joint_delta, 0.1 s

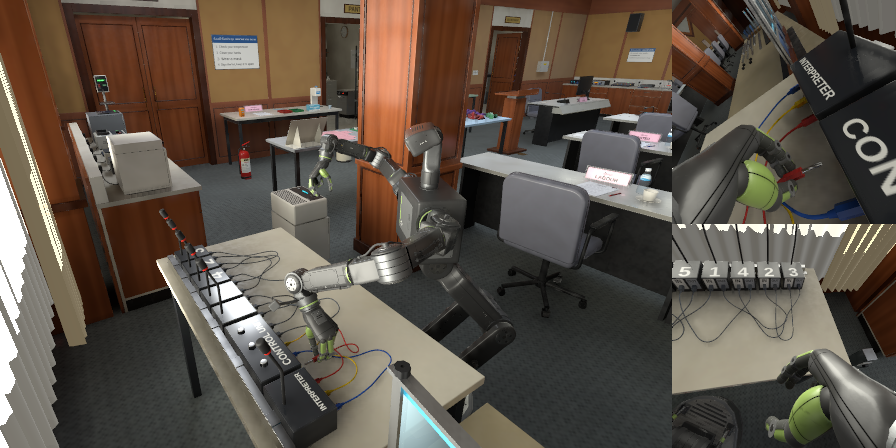R joints 136 80 -111 105 -68 88 -141, 383 -341 1078, -34 36 -87, 93 0 -37, 44, tips 15 17 124, 24 76 125, 7 77 125, -10 41 66, -21 39 60. L joints 102 50 -124 87 -93 101 -18, 440 419 843, 1 1 -100, 62 -78 0, 8, tips 15 -34 124, 23 -56 125, 6 -57 125, -10 -43 56, -22 -42 51. Torso joints 365. Base. Camera 460 1294 1642, -7 -91 -40, -100 8 0

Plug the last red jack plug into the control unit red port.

R501501500501500501500501t500499500m500501500r500500500l500500500 L492483504446500496465492t501483495i499508497m500508496r500500500l501501501 B500500500
